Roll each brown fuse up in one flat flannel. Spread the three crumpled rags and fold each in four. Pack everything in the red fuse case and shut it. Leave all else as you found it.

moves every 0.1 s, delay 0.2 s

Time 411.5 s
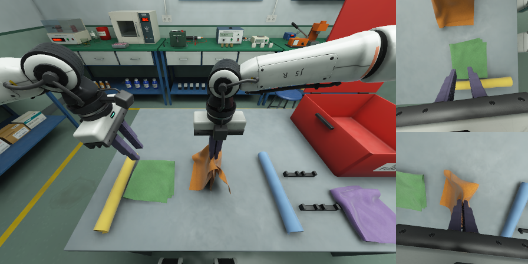C545 R511589314500600500600500501003e580505292 L450582311514599510500510400030e375526270 E500545

R497480500
R497483500500501500500
R499487500
R499493500500501500500
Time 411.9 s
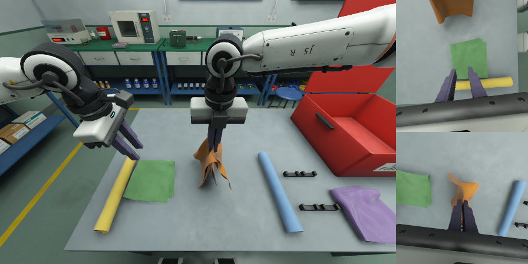C545 R509580314500600500600500500003e580502290 L450582311514599510500510400030e375526270 E500545

hold
hold
R500500500
hold
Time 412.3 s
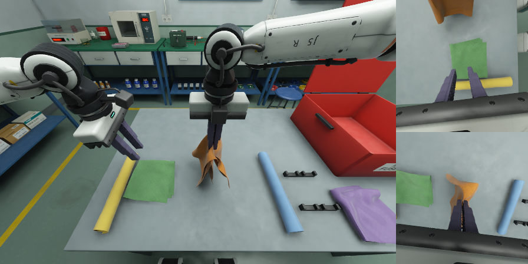C545 R509578314500600500600500499003e580501290 L450582311514599510500510400030e375526270 E500545

hold
hold
hold
hold
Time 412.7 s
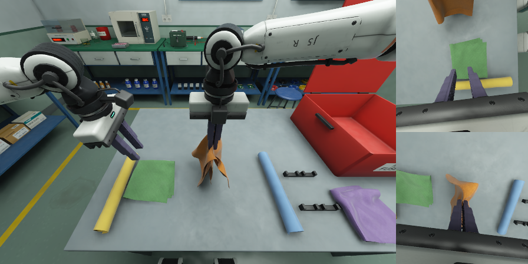C545 R509578314500600500600500499003e580501290 L450582311514599510500510400030e375526270 E500545

hold
hold
hold
hold
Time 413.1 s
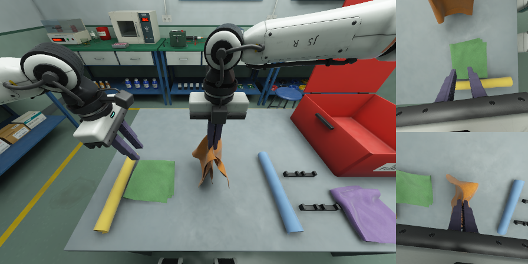C545 R509578314500600500600500499003e580501290 L450582311514599510500510400030e375526270 E500545

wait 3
R508499496 L496500500500497499500
R516499492 L491500500499493498503
R520498490 L489499500498491498500
R522498489 L488499501498491498500
R525497488 L486499501498491498500
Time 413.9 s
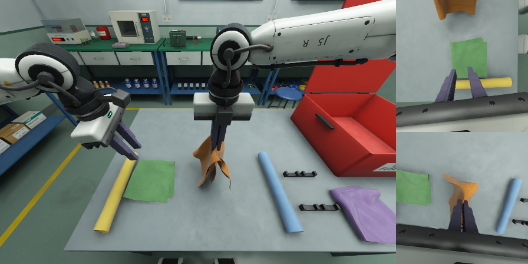C545 R514578312500600500600500499003e586501287 L448582312515598510508509401030e373526267 E500545

R526497487 L485499501498490498500
R526497486 L485499501497489497500
R527498486 L484499501497489497500
R526498487e524500482 L483499501497489497500
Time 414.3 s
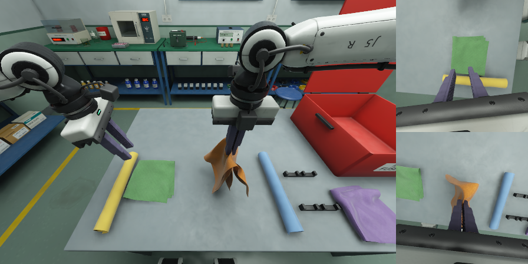C545 R524577306500600500600500499003e597501281 L441582312517598509522505403033e369527262 E500545

R525498487 L483499500497488498504e493498486
R524499488 L483499500497488498500
R522500489 L482499501496487497500
R521501490 L481499501496487497500
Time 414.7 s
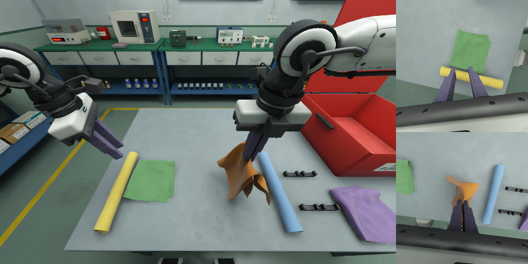C545 R536576300499600500600501499003e608502273 L434581312520598508540499408033e366528255 E500545

R520501490 L481499501496487497500
R520503490 L481499500496487497500
R520505490 L481499500496487497503
R518506490 L480499501496487498500
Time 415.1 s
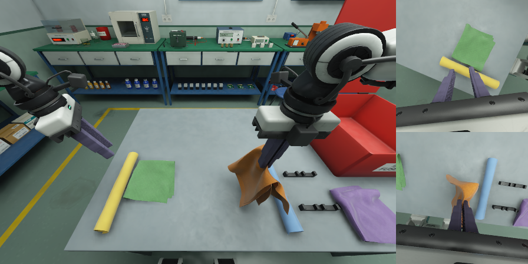C545 R545577296499600500600501499003e616505266 L426581313524597506557491418037e364529250 E500545

R516507492 L480499501495486498500
R512507494 L481499501495487497500
R507508496 L481499501495487497500
R502510498500500498500 L481499501495487498500
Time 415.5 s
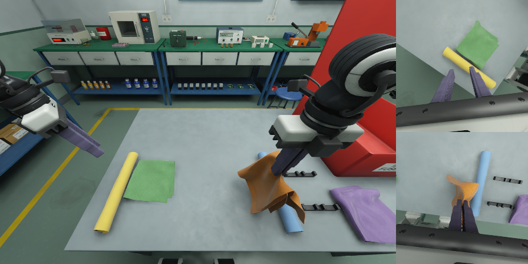C545 R553580292500600500600500499003e621510260 L417581313527596505572483433040e362530245 E500545

R499512500500500497500 L481499501495487498503
R496513500500500495500 L481499501495487498500
R494512500500500495500 L481499501495488498505
R492510500500500495500 L482499501496489498500
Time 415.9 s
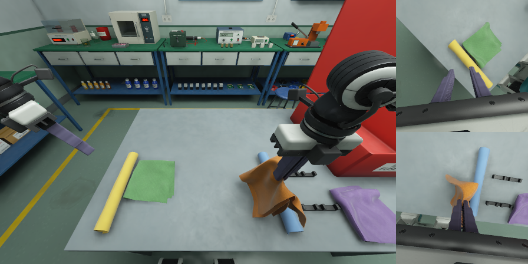C545 R553584291503600500600497499003e619510264 L409580314530595503583475450040e362530243 E500545

R490508501500500494500e479489520 L483499501496489498500
R486506500500500493500 L484499500495489498500
R484505500501500493500 L484499501495489498500
R483506500501500493500 L485499501496490499500
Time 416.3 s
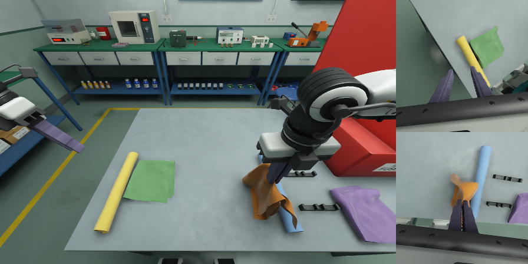C545 R549588291512599500599488499003e610505273 L401579314533594502589469467045e361531241 E500545

R483507500500500494500 L486499500496491499503
R482509500500500493500 L487500501496491499500
R482511500500500493500 L488500501496492499500
R482513500500500493500 L488499500497493499500
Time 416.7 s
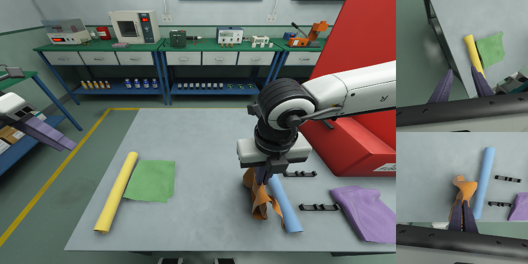C545 R542591291523597500597477499003e595503284 L394579314535594501592465483048e361531241 E500545

R482513500500500493500 L490499500497493499500
R484512500500500494500 L491499501497494499500
R488510500500500495500 L492500501498495499503
R494505500 L496500500499497500500
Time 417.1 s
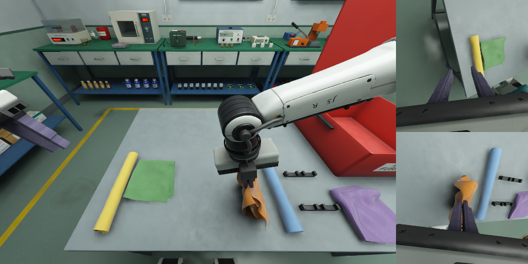C545 R534597291534594500594466499003e578505292 L389579314537593500593463496048e361531241 E500545

hold
R500500500
hold
hold
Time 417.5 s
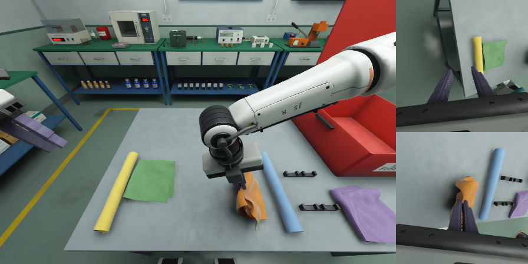C545 R531599291537593500593463499003e575505293 L388578314537593500593463500051e361531241 E500545

hold
hold
R500500500500500499500
hold
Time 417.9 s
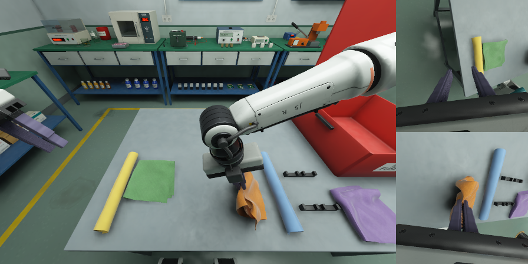C545 R531599291537593500593463499003e575505293 L388578314537593500593463499051e361531241 E500545

hold
hold
hold
hold
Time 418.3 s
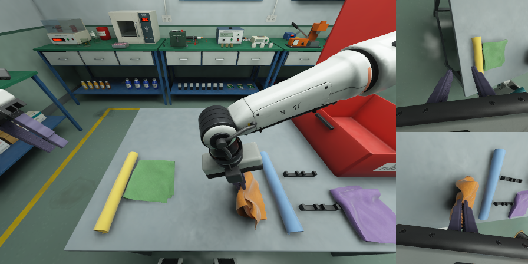C545 R531599291538593500593462499003e574505293 L388578314537593500593463499051e361531241 E500545

hold
R494505501500500498500
R489510502500500495500
R485512502500500494500
R483513502500500494500
R484514503500500494500
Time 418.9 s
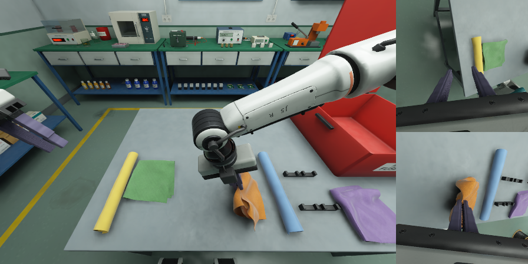C545 R528602292542591499591458499003e565508296 L388578314537593500593463499051e361531241 E500545

R485515502501500494500
R486514502501500495500
R487513502500499496500
R488514502500499496500
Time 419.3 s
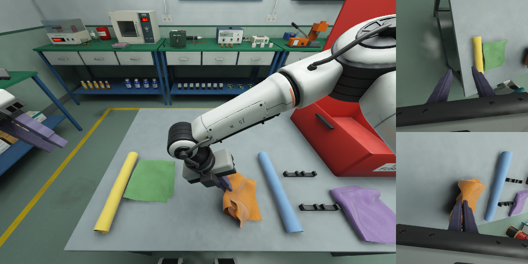C545 R521608293551586499586449499003e551514298 L388578314537593500593463499051e361531241 E500545

R488514503501500496500
R488513502500500497500
R489512502500500497500
R491510502501500497500
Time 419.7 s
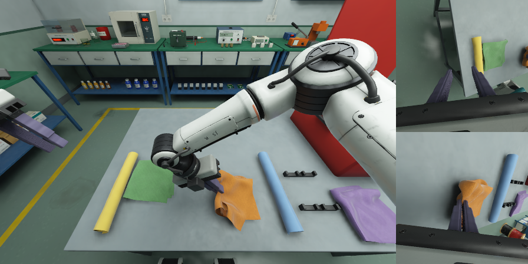C545 R516614294556583500583444499003e541520298 L388578314537593500593463499051e361531241 E500545

R493508501
hold
hold
hold
